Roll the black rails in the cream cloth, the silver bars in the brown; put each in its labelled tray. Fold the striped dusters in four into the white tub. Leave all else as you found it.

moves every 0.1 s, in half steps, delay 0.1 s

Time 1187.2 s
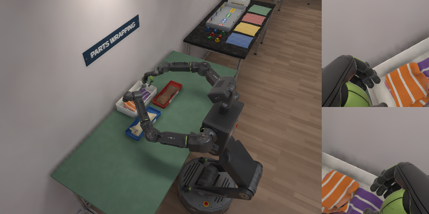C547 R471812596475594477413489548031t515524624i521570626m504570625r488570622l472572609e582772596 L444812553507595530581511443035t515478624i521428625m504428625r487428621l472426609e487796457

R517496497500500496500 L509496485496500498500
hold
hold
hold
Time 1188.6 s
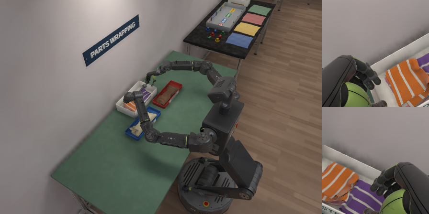C547 R475811596479595476413493548031t515524624i521570626m504570625r488570622l472572609e584771597 L444812553507596528581511443027t515474624i521431625m504432625r487432621l472430610e487796457

L483516541506498517500t500496500i500504500m500505500r500505500l500505500
L482516539506498517500t500496500i500504500m500505500r500505500l500506500
L484516534508500516500t500496500i500504500m500505500r500505500l501506500
L484520531508500516500t500496500i500504500m500505500r500505500l501506500
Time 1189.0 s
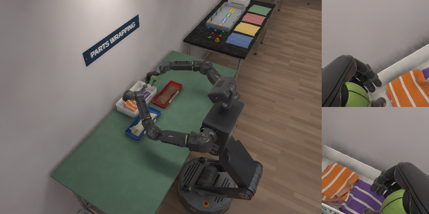C547 R475811596479595476413493548031t515524624i521570626m504570625r488570622l472572609e584771597 L439816562494594533580524444017t515469624i521436625m504438625r487438621l472436610e489797463

L483522529507498515500t500496500i500505500m500505500r500505500l500506500
L485524528505498511500t500496500i500505500m500505500r500505500l500506500
L484526527505498511500t500496500i500505500m500505500r500505500l500506500
L485528526505498511500t500495500i500505500m500506500r500505500
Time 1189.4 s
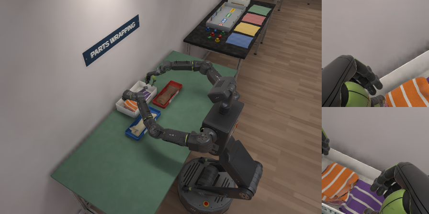C547 R475811596479595476413493548031t515524624i521570626m504570625r488570622l472572609e584771597 L434822570484592537577535446005t515463624i521442625m504445626r487445622l472445610e493800470

L486528523505500511500t500495500i500505500r500505500
L488528519506500510500t500495500i500505500r500503500
L490526514505498508500t500498499i500502499m500502499
L491524513503498508500t500492497i499504498m500503498
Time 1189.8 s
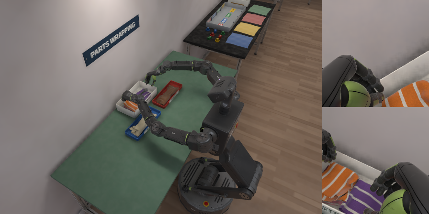C547 R475811596479595476413493548031t515524624i521570626m504570625r488570622l472572609e584771597 L431828575478589540575541448000t515459625i521447626m504449626r487449622l472447610e496802474

L492522510501498506500t501486495i499507497m500504498
L493520507503500505500
L493520504502500503500t500497499i500503499m501500500
L496520500500498504500i500503499m501500500e511490521
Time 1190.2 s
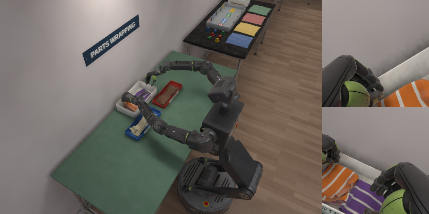C547 R476811596479595476413493548031t515524624i521570626m504570625r488570622l472572609e584771597 L429834578474588541573545449000t515455624i521447625m503451625r487449622l472447610e499803479

L500512500t500499499i500502499
L499506498m500501500
hold
Li499503500
